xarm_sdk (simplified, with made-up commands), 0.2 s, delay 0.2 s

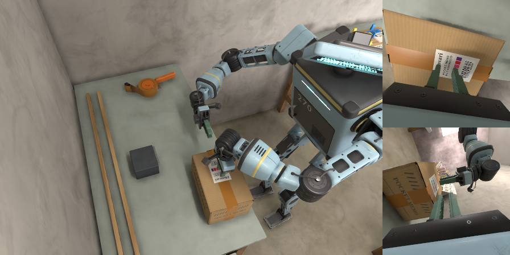R 516 -133 188, 16 99 0, 0 0 100, 14. L 545 42 169, 0 1 -100, -16 -99 -1, 28. Base. Camera 922 510 1211, -27 -55 -79, -91 40 3
right.set_servo_cartesian([515.5, -133.2, 188.1, 90.2, 0.1, 171.0])
right.set_gripper_position(108)
left.set_servo_cartesian([544.9, 41.6, 168.6, -179.5, -0.2, -9.1])
left.set_gripper_position(215)
base.move(0.0, 0.0, 0.0)

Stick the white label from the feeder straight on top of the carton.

right.set_servo_cartesian([512.5, -149.7, 195.0, 90.1, 0.0, 171.1])
left.set_servo_cartesian([539.2, 5.3, 157.2, -179.4, -0.2, -9.1])
base.move(-0.1, 0.1, 0.0)
